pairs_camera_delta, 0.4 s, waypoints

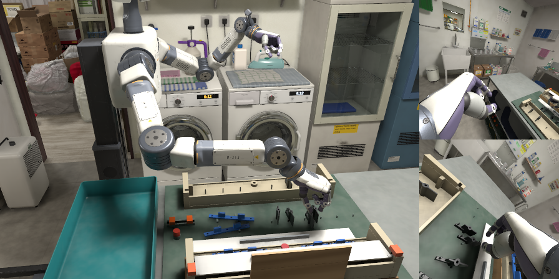R 308 199 951, 13 94 33, 99 -12 -5, 6, tips 15 32 124, 15 62 126, 7 44 74, -10 40 66, -21 39 60. L 276 -365 1393, 9 92 -39, -99 14 10, 8, tips 15 -30 125, 15 -63 126, 6 -43 74, -10 -41 66, -21 -39 60. Camera 717, -1 -88 -47

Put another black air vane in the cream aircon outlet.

R: position x=+0 y=+37 z=+18 rotation rx=-0.1 ry=+0.7 rz=-0.2 grip=+1 thumb thumb_x=+0 thumb_y=+0 thumb_z=+0 index index_x=+0 index_y=+0 index_z=+0 middle middle_x=+0 middle_y=+0 middle_z=+0 ring ring_x=+0 ring_y=+0 ring_z=+0 little little_x=+0 little_y=+0 little_z=+0 | L: position x=+0 y=+0 z=+0 grip=-1 thumb thumb_x=+0 thumb_y=+0 thumb_z=+0 index index_x=+0 index_y=+0 index_z=+0 middle middle_x=+0 middle_y=+0 middle_z=-1 ring ring_x=+0 ring_y=+0 ring_z=+0 little little_x=+0 little_y=+0 little_z=+0
